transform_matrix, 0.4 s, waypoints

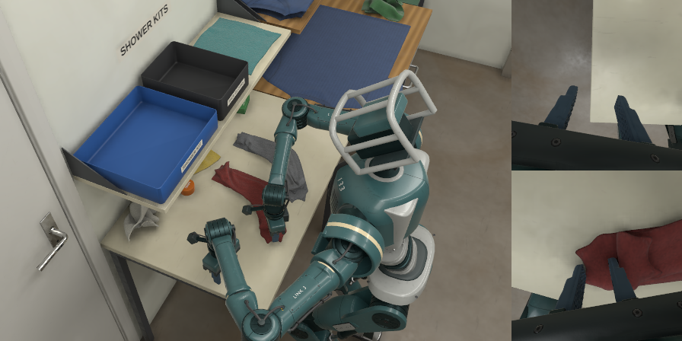R 311 66 800, 0 -3 -100, 59 -80 3, 32. L 366 310 898, -1 0 -100, -18 -98 1, 52. Base. Camera -55 982 2255, 28 -59 -76, -91 -41 -1
right matrix: 0.805 0.594 0.002 0.311 0.594 -0.804 -0.030 0.066 -0.016 0.025 -1.000 0.800; gripper: 0.032
left matrix: 0.983 -0.182 -0.011 0.366 -0.182 -0.983 -0.004 0.310 -0.010 0.006 -1.000 0.898; gripper: 0.052
base: 0.000 0.000 0.000

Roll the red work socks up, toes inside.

right matrix: 0.804 0.595 0.001 0.312 0.594 -0.804 -0.028 0.066 -0.015 0.023 -1.000 0.795
left matrix: 0.983 -0.182 -0.011 0.366 -0.182 -0.983 -0.004 0.310 -0.010 0.006 -1.000 0.897
